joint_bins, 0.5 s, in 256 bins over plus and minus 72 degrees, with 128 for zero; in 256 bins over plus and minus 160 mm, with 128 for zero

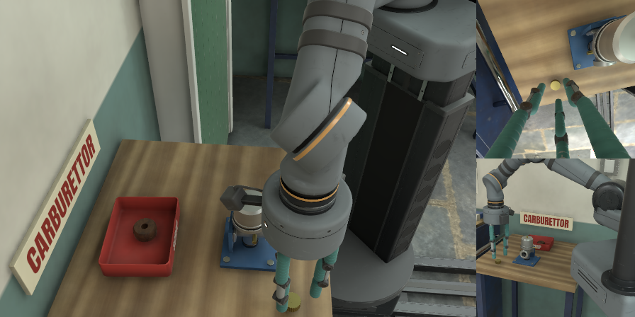R joints -6 -35 56 76 -15 57 -144, 557 316 51, -1 0 -100, -17 -98 0, 46. Torso joints 850. Base. Camera 808 557 619, -40 -61 -68, -83 55 0

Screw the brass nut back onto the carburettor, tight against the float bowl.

128 127 131 128 129 124 128 91 128 128 128 128
